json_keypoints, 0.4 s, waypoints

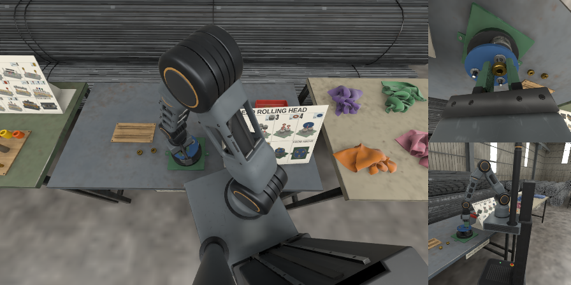R 337 168 130, -1 0 -100, -30 95 0, 26. Base. Head -20 63. Camera 0 145 800, 43 -16 -89, -34 -94 0
{"arm": {"points": [338.1, 168.4, 250.4, 344.4, 146.5, 130.4, 330.5, 190.1, 130.4]}, "base": [0.0, 0.0, 0.000], "head": [-0.351, 1.095]}

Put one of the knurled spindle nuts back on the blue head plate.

{"arm": {"points": [337.7, 168.3, 238.1, 340.2, 158.7, 118.1, 334.1, 177.8, 118.1]}, "base": [-0.1, 0.0, 0.000], "head": [-0.350, 1.092]}
